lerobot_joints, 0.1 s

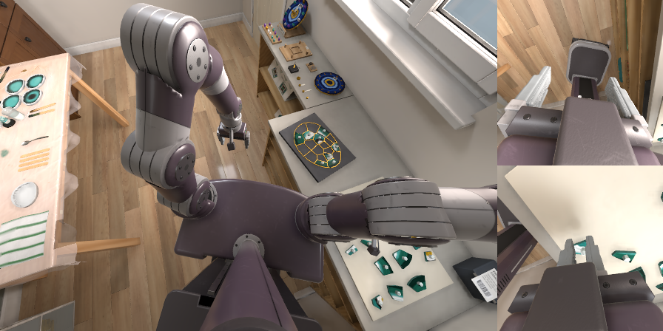R joints 83 14 59 110 -23 -2 -72, 91 -412 834, 1 1 -100, 22 -98 0, 21. L joints -13 10 23 126 0 21 13, 325 126 965, 0 0 -100, 0 -100 0, 94. Torso joints 737. Base. Camera -5 8 1587, 36 6 -93, 17 -99 0
{"right_j1.pos": 82.8, "right_j2.pos": 13.7, "right_j3.pos": 58.6, "right_j4.pos": 109.6, "right_j5.pos": -23.5, "right_j6.pos": -1.7, "right_j7.pos": -71.8, "right_grip.pos": 22, "left_j1.pos": -13.1, "left_j2.pos": 10.4, "left_j3.pos": 23.2, "left_j4.pos": 125.8, "left_j5.pos": 0.2, "left_j6.pos": 20.7, "left_j7.pos": 12.9, "left_grip.pos": 100, "t1.pos": 736.9, "forward.pos": 0.0, "left.pos": 0.0, "turn_left.pos": 0.0}

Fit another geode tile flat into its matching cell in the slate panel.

{"right_j1.pos": 91.1, "right_j2.pos": 13.8, "right_j3.pos": 63.2, "right_j4.pos": 103.6, "right_j5.pos": -27.9, "right_j6.pos": -0.2, "right_j7.pos": -76.2, "right_grip.pos": 22, "left_j1.pos": -13.1, "left_j2.pos": 10.4, "left_j3.pos": 23.3, "left_j4.pos": 125.7, "left_j5.pos": 0.0, "left_j6.pos": 20.7, "left_j7.pos": 13.1, "left_grip.pos": 100, "t1.pos": 736.9, "forward.pos": 0.0, "left.pos": 0.0, "turn_left.pos": 0.0}
